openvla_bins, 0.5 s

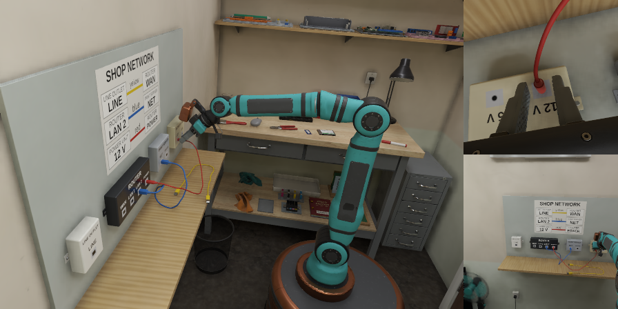R -204 -68 1384, -75 55 37, -12 44 -89, 28. Camera 713, 7 -89 -44

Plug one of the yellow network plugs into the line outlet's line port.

194 125 96 131 81 98 66
